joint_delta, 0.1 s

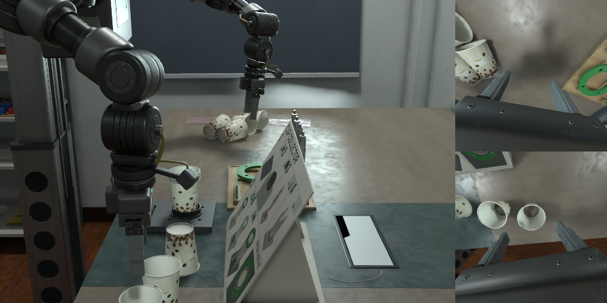R joints 74 95 -105 78 -61 7 -109, 238 -748 177, -1 0 -100, 6 -100 0, 90. L joints 80 29 -107 89 -71 -1 -22, 495 235 138, -13 -2 -99, 14 -99 0, 78. Torso joints 843. Base. Camera 352 -1556 625, 4 94 -33, 100 -4 -1

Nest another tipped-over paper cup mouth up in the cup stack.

L487569509495503519520500 B500500500
